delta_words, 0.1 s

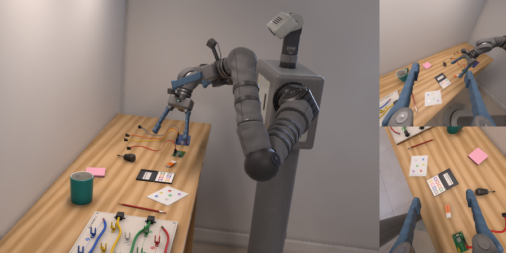R -27 642 1875, -24 85 -47, -90 -2 43, 124. L 33 368 1625, -60 48 64, 75 4 66, 124. Camera 798, 3 31 95, 100 -8 0

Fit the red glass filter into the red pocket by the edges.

R right 9 down 55 away 32 tipaway 6 cw 1 tipright 3 L right 0
